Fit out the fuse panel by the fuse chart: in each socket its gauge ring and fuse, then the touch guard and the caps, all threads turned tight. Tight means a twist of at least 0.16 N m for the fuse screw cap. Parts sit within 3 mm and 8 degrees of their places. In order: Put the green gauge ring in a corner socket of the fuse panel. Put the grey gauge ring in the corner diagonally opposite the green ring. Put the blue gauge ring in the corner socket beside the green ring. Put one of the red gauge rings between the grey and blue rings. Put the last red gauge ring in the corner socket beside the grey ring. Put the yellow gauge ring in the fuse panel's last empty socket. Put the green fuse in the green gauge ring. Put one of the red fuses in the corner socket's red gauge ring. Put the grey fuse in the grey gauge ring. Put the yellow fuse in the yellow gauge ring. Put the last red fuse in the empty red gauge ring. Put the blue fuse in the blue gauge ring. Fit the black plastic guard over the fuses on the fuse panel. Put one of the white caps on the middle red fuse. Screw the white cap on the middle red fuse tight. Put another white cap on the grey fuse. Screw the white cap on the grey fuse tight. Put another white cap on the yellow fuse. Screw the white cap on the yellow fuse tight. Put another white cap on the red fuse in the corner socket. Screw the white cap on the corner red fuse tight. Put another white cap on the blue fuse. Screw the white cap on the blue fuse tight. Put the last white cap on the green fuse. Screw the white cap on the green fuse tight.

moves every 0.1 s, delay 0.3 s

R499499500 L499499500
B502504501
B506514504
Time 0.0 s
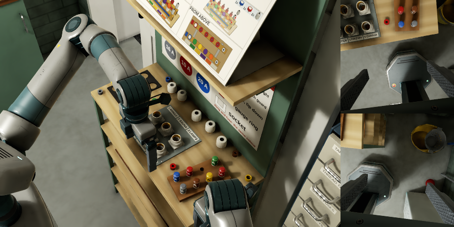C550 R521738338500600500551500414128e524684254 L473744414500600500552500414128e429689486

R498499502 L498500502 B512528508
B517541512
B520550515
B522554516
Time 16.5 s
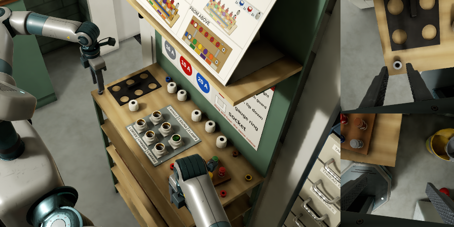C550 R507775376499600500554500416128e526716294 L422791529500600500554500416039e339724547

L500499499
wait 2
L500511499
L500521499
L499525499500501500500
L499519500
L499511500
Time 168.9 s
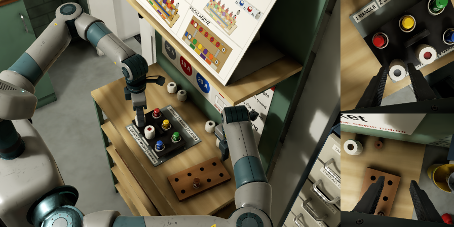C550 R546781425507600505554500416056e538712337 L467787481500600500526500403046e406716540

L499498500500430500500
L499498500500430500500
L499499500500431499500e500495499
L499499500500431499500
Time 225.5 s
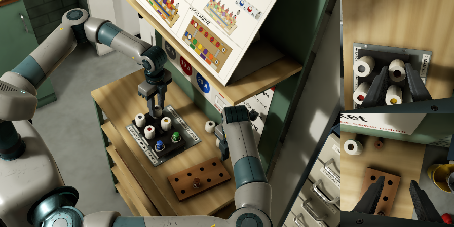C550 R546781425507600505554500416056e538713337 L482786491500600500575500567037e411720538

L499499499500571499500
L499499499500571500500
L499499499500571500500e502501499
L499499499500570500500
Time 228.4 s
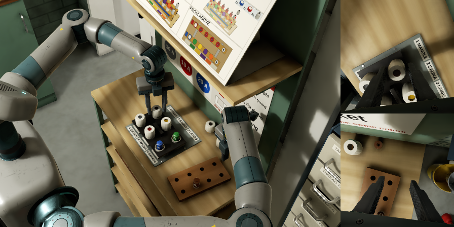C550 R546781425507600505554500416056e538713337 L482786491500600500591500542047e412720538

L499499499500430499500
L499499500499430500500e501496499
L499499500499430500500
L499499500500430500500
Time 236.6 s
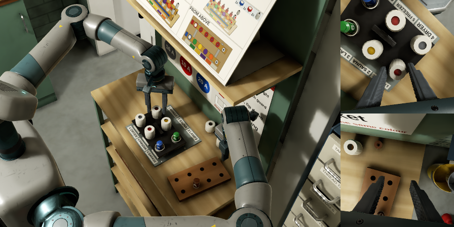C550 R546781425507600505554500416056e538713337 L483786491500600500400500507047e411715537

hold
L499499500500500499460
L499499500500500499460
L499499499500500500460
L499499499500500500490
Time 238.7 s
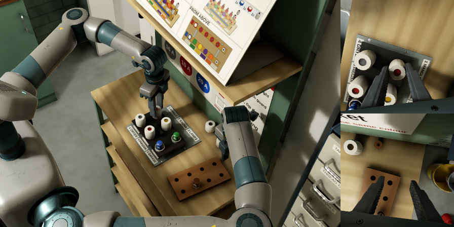C550 R546781425507600505554500416056e538713337 L482786491500600500568500573036e411720538

L499500500501570500500
L499500500500570500500
L499500500500570500500
L499500500500569500500
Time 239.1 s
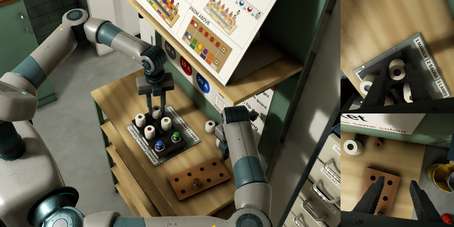C550 R546781425507600505554500416056e538713337 L482786491500600500600500499036e411721538

L499500500500570500500e502502499
L499500500500570500500
L499500499500562500500
L499500499501541500500
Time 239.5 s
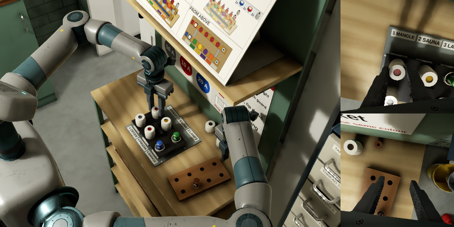C550 R546781425507600505554500416056e538713337 L482786491500600500568500426037e412722538

hold
hold
hold
hold
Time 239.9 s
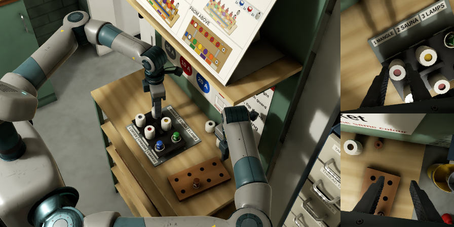C550 R546781425507600505554500416056e538713337 L482787491500600500520500402038e412723538

L499499500500501500519
hold
hold
hold
L499496499
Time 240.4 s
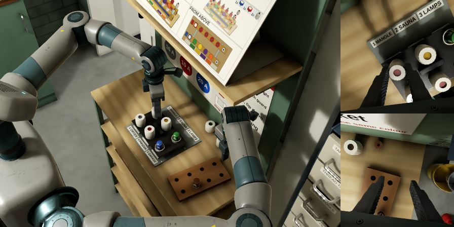C550 R546781425507600505554500416056e538713337 L482787491500600500517500402053e412723538

L499489499
L497479502500498500500
L491471508500494500500
L481469517500489500500
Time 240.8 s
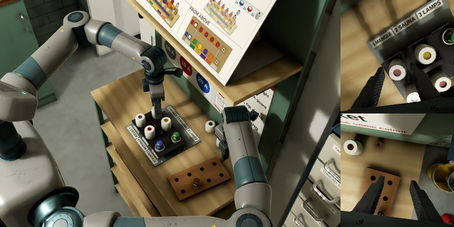C550 R546781425507600505554500416056e538713337 L482786490500600500517500401056e412722538

L469476528500485500500
R498499504 L460485536500483500500
R497501513 L455493542500482500500e445498520
R496503526 L453497544499481500500e442500518
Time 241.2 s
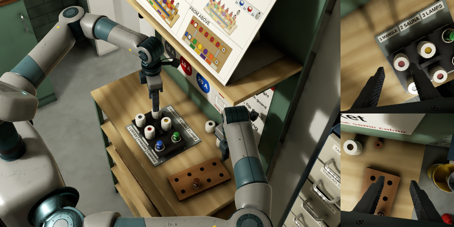C550 R546781425507600505554500416056e538713337 L478776495500600500527500404056e406717540

R495506539 L452499544499481500500e441501515
R494508549 L452500544500481500500
R494509554 L453500544500481500500
R494508555 L454499543500482501500
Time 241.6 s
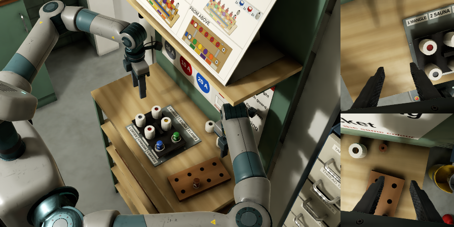C550 R545782432507600505554500416056e538713344 L462775510501600500548499412056e385717547

R494509551 L456499540500484501500
R494509544 L461499534500487501500
R496507532 L471499526
R497505519 L481499516
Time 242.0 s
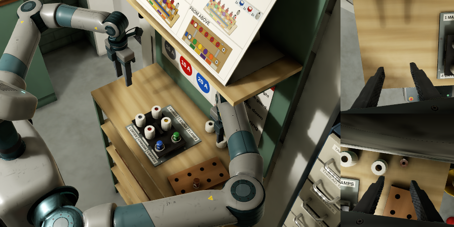C550 R544785449507600504554500416056e538714358 L448775524501600499564499423056e370719549

R499503508
hold
L499498499501500500500
hold
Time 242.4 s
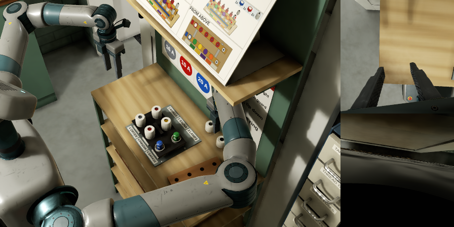C550 R542788460507600504554500416056e535717372 L438775533500600499570499429056e356720549

hold
L500499499
L500499499
R500499498 L501499498
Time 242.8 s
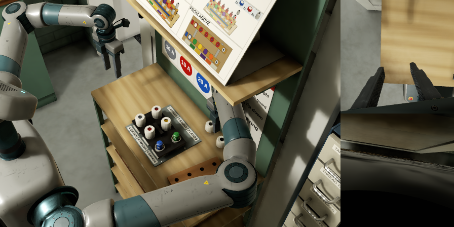C550 R543788460507600504554500416056e535717372 L438775533500600500570500429056e356720549

R501499498 L501499498
hold
hold
L500499498
hold
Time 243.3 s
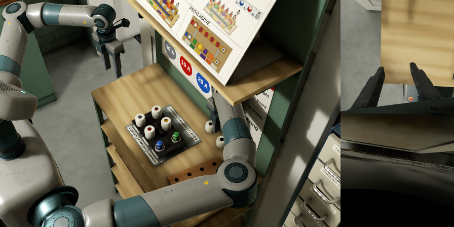C550 R543788460507600505554500416056e535717372 L439775533500600500570500429056e356720549

hold
R499510498500500501500
R499519498
R499523498499500501500
R500518498
R500511499
hold
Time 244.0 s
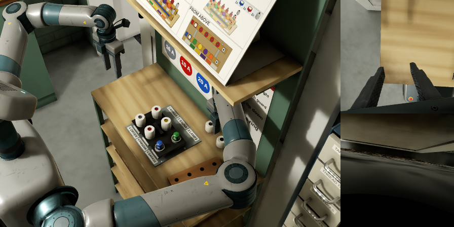C550 R543792460506600504554500416056e536720372 L439775533500600500570500429056e356720549

hold
hold
R499499499500500500460
R499499499500500500460
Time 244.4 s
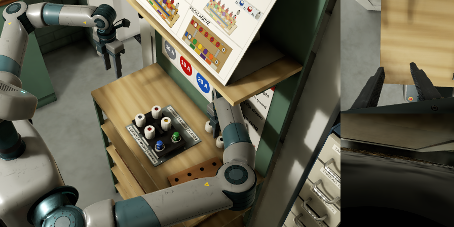C550 R543796460506600504554500416056e536721372 L439775533500600500570500429056e356720549

R500499498500500500460
R500499498501500500490
R500498498501500500490
R499491499500497500490
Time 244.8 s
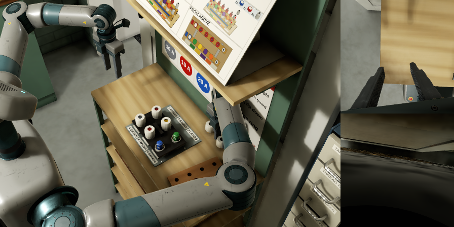C550 R543796460506600503554500416036e536721372 L439775533500600500570500429056e356720549

R499481499500493500500
R497468499500486500500
R495459498499480501500e498479499
R490455497499476501500e497476500
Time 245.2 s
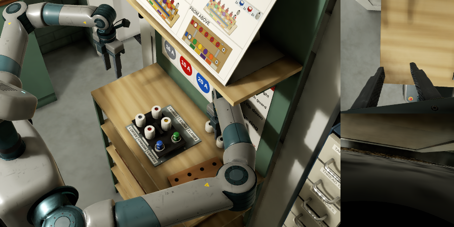C550 R543795460506600504556500417036e536721372 L439775533500600500570500429056e356720549

R485456496499474501500
R474462495499472500500
R463468494499471500500
R451479492500468500500
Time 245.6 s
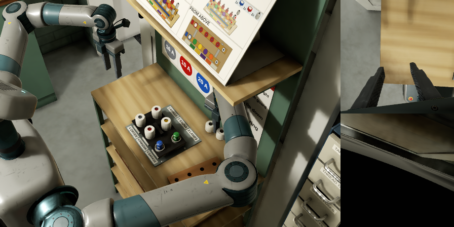C550 R541781460504600505573500432036e535714371 L439775533500600500570500429056e356720549

R442489490500466501500
R437496489500465501500
R435499489500465501500
R434500490500464501500e498500509
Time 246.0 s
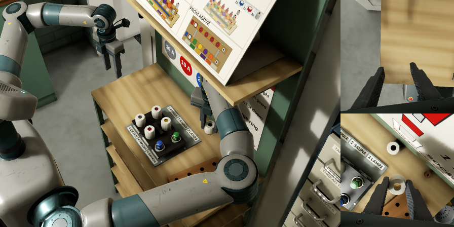C550 R527772458503600506593499462036e535709370 L439775533500600500570500429056e356720549

R435500490500465501500e497499512
R438500491500469501500e496499515
R444501491500475501500e496501516
R457503493500485501500e496502515
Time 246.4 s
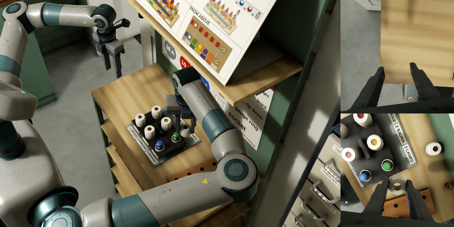C550 R503771455500600506600499509036e534708371 L439775533500600500570500429056e356720549

R471504494500493501500
R485503496
R494501498
hold
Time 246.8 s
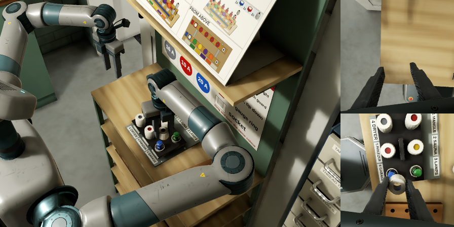C550 R488772453499600506595499531036e533707375 L439775533500600500570500429056e356720549

hold
hold
R500507498
R500514498
R500520498
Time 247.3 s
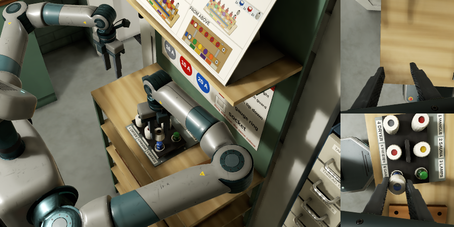C550 R485773452498600506595500531036e533708377 L439775533500600500570500429056e356720549

R500521499
R500522499
R500521499
R500517498
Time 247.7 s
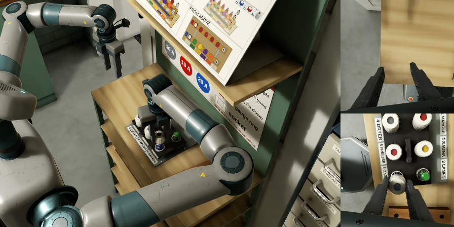C550 R485779452498600506595500531036e533712377 L439775533500600500570500429056e356720549

R500513498501503500500
R499507498501522500500
R500503499501543500500e498495503
R500501499500559500500
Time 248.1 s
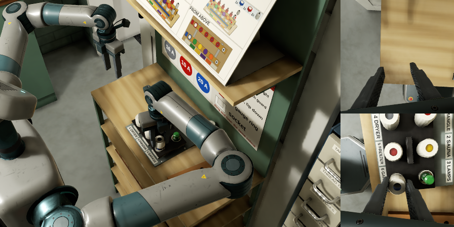C550 R485785452498600506595500531036e534715377 L439775533500600500570500429056e356720549

R500501499500565500500
R500501499500567500500
R500501498500569500500e495493511
R500501498500570500500
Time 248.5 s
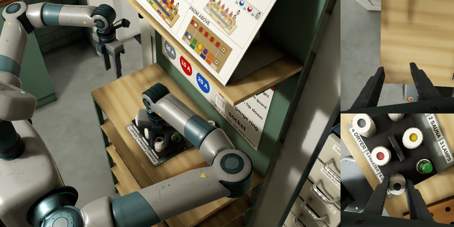C550 R485786452502600507596500473036e533714378 L439775533500600500570500429056e356720549

R500501498500571500500
R500501498500571500500e495493511
R500501498500571500500
R500501498500571500500
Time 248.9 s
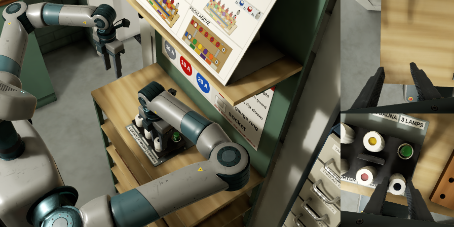C550 R486786452506600503546500411036e532711382 L439775533500600500570500429056e356720549

R500501498500571500500e496495507
R500501498500571500500
R500501498500570500500
R500501498501570500500
